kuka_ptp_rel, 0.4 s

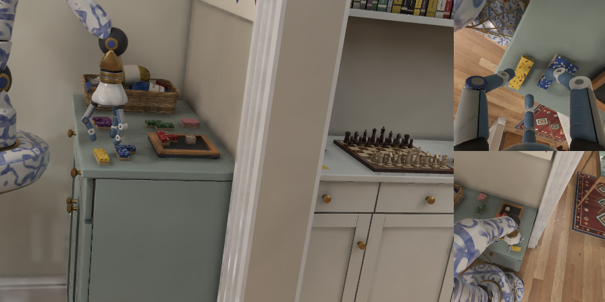R joints -22 5 -51 134 6 43 -16, 329 -138 63, 1 0 -100, 95 -30 1, 56, tips 0 -36 147, 31 19 147, -31 18 146. Torso joints 582. Base. Camera -399 -1575 541, 59 75 -29, 80 -59 12

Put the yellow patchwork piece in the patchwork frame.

PTP_REL {A1 1.11, A2 -0.38, A3 -0.20, A4 2.18, A5 -0.02, A6 -1.86, A7 -3.59}
